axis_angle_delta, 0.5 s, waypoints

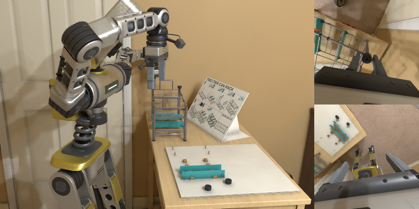R 326 -102 476, 0 0 -100, 0 -100 0, 110. L 19 778 207, 0 -1 -100, -54 84 -1, 36. Base. Camera 656 -1127 742, -29 91 -31, 95 31 1

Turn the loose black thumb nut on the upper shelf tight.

right position: 0.0 0.1 0.0
left position: 0.0 0.0 0.0; rotation: 0.00 0.00 -1.00 42.9; gripper: 0.0
base: 0.0 0.0 0.0
